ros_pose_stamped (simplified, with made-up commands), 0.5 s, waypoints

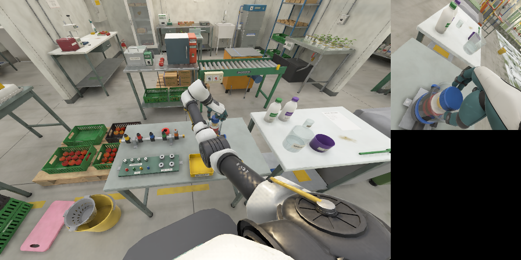R 555 -359 183, 0 0 -100, -37 -93 0, 53, tips 15 13 124, 24 81 126, 6 81 126, -10 40 66, -21 39 59. Base. Head -22 46. Camera 67 -34 685, 64 -26 -72, -38 -93 0
pose: {position: {x: 0.5551, y: -0.3594, z: 0.1834}, orientation: {x: 0.982, y: -0.187, z: 0.000, w: 0.002}}
gripper: {position: 0.0530}
thumb: {thumb_x: 0.0147, thumb_y: 0.0129, thumb_z: 0.1243}
index: {index_x: 0.0238, index_y: 0.0806, index_z: 0.1257}
middle: {middle_x: 0.0061, middle_y: 0.0812, middle_z: 0.1257}
ring: {ring_x: -0.0098, ring_y: 0.0402, ring_z: 0.0659}
little: {little_x: -0.0214, little_y: 0.0391, little_z: 0.0592}
base: {forward: 0.0000, left: 0.0000, turn_left: 0.000}
head: {pan: -0.385, tilt: 0.804}

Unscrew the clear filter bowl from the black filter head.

pose: {position: {x: 0.5588, y: -0.3598, z: 0.1822}, orientation: {x: 0.983, y: -0.186, z: -0.001, w: 0.001}}
gripper: {position: 0.0528}
thumb: {thumb_x: 0.0148, thumb_y: 0.0124, thumb_z: 0.1243}
index: {index_x: 0.0238, index_y: 0.0804, index_z: 0.1257}
middle: {middle_x: 0.0061, middle_y: 0.0810, middle_z: 0.1257}
ring: {ring_x: -0.0099, ring_y: 0.0405, ring_z: 0.0656}
little: {little_x: -0.0207, little_y: 0.0392, little_z: 0.0589}
base: {forward: 0.0001, left: -0.0001, turn_left: 0.000}
